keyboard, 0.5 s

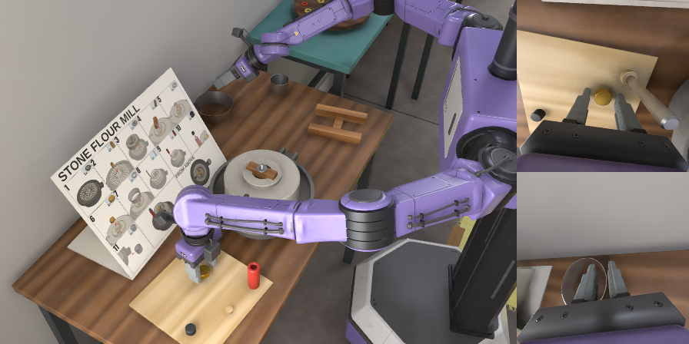R -110 993 1314, -77 64 4, 25 24 94, 22. L -121 1032 688, 0 100 0, 60 0 80, 44. Camera 1065, 0 72 69, 100 0 0

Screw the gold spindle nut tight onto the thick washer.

L> f4 x40
